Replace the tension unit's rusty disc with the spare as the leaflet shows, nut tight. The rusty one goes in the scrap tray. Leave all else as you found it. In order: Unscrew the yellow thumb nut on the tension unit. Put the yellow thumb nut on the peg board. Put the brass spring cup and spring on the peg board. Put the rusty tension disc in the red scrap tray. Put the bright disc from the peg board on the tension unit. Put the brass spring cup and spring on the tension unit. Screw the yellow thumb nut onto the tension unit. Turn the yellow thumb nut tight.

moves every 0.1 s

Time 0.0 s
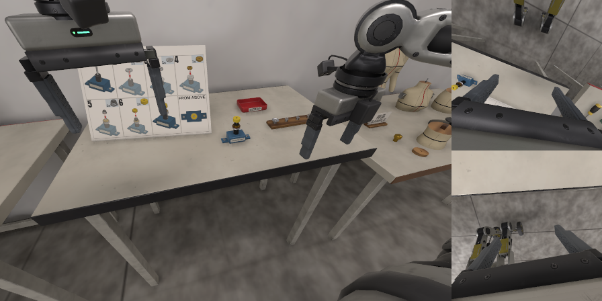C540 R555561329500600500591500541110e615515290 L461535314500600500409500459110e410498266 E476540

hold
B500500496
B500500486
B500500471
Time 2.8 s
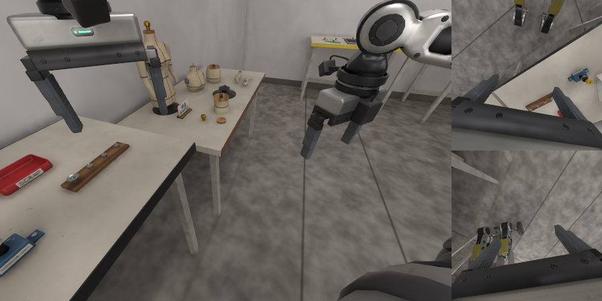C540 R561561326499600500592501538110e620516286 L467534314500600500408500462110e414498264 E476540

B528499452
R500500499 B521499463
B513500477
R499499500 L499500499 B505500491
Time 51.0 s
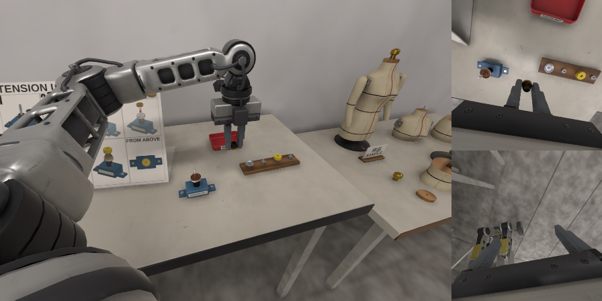C536 R613563228500600500579500439110e607517157 L510568355499600499596501526021e441526339 E538536

L545502524
L543505523
L539511521
L528520515
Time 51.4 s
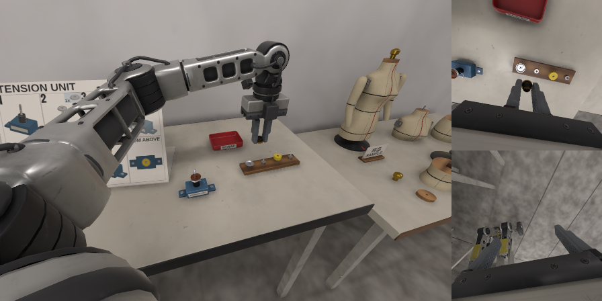C536 R613563228500600500579500439110e607517157 L528571365499600499596501526021e461526341 E538536

L516527510e517508500
L507524505e506506500
L502515502
L500507500
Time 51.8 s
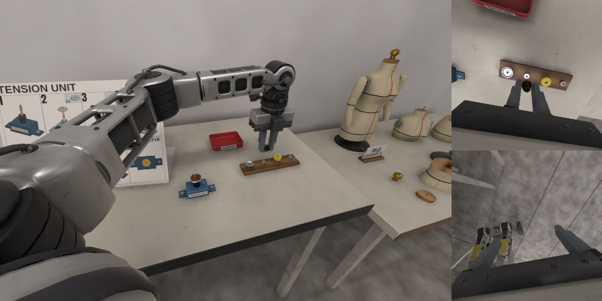C536 R613564228500600500579500439110e607518157 L533580367500600500597500526021e466529341 E538536

L500502500
hold
hold
L500505500
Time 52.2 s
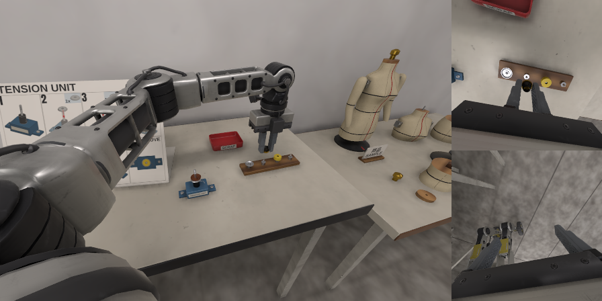C536 R613564228500600500579500439110e607517157 L533581367500600500596500526021e466530341 E538536

L500511499
L500517499
L500519500
L500515500
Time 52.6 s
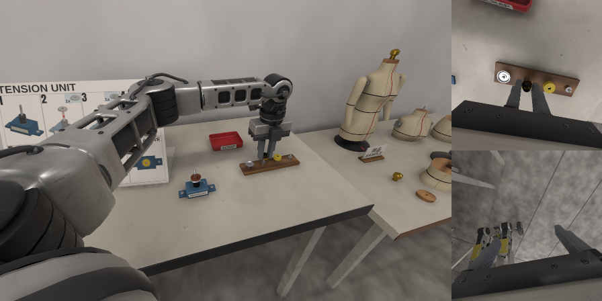C536 R613564228500600500579500439110e607517157 L533588367500600500596500526021e466532341 E538536

L500511500
L500508500
L500506500
L500503500
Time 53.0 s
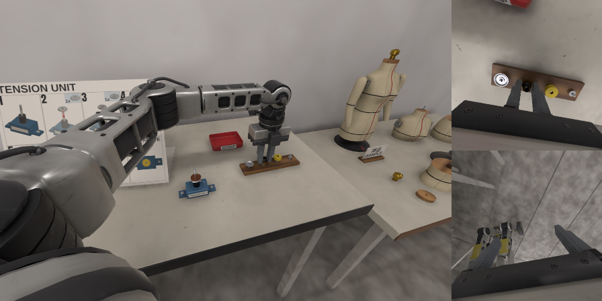C536 R613564228500600500579500439110e607517157 L533592367500600500596500526021e466534341 E538536

hold
hold
L500500500500500500512
hold
hold
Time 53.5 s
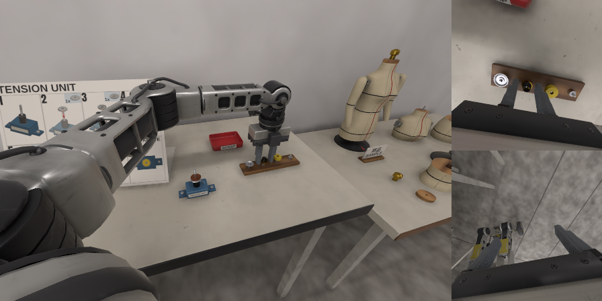C536 R613564228500600500579500439110e607517157 L533592367500600500596500526033e466534341 E538536

hold
L500499500
L500495500
L500488500
L500477500
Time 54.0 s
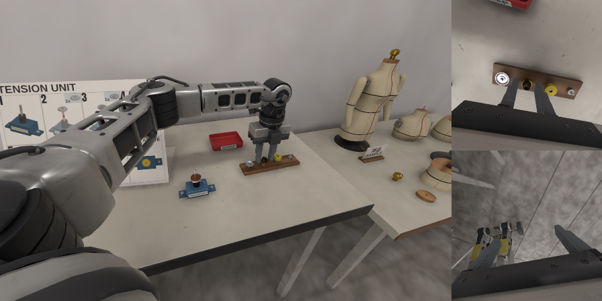C536 R613564228500600500579500439110e607517157 L533589367500600500596500526033e466533341 E538536

L499468500500500500505
L494462497
L487462493
L474473487
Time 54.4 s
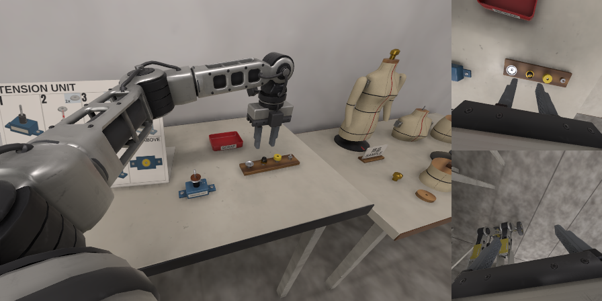C536 R613564228500600500579500439110e607517157 L531576366500600500596500526038e462527341 E538536

L463485481
L457494478
L455498476
L454500475
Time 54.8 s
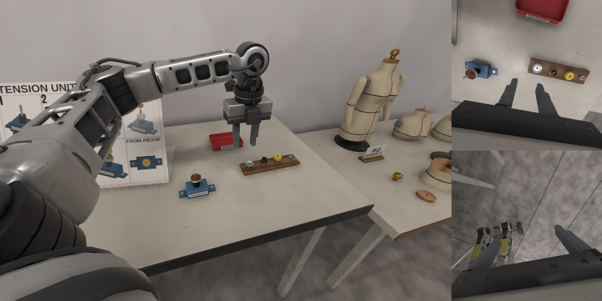C536 R613564228500600500579500439110e607517157 L512569356500600501596500526038e443527339 E538536

L454500476
L454501476
L455502476
L458506478
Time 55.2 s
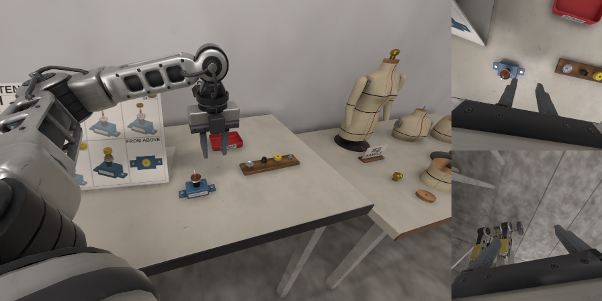C536 R613564228500600500579500439110e607517157 L492570346500600501596499526038e423529331 E538536

L464513481
L478522488
L491527495
L497523499
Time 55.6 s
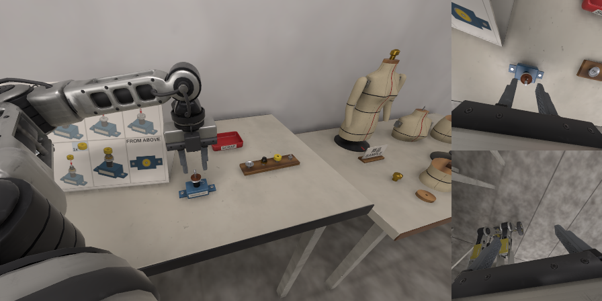C536 R613564228500600500579500439110e607517157 L482578340500600500597500526038e412531324 E538536

L499515500
L500507500
hold
hold
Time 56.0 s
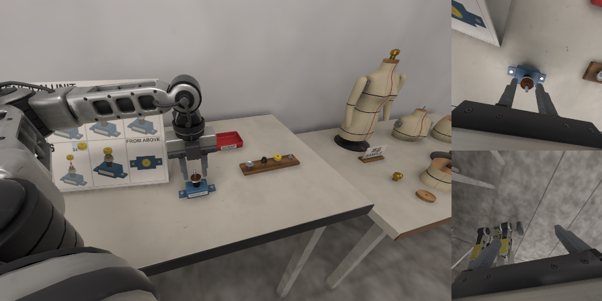C536 R613564228500600500579500439110e607517157 L482582340500600500596500526038e412532324 E538536

L500502500
L501504500
L501504500
L501504500
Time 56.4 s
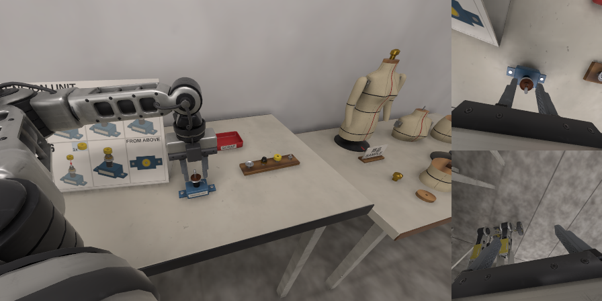C536 R613564228500600500579500439110e607517157 L482584340500600500596500526038e412532324 E538536

hold
hold
hold
L500500500500500500482
hold
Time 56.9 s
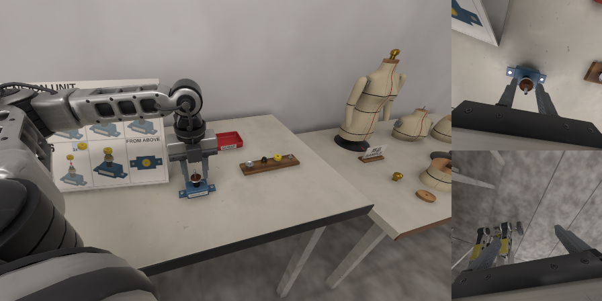C536 R613564228500600500579500439110e607517157 L482584340500600500596500526027e412532324 E538536

hold
hold
L500498500
L500493500500500500504
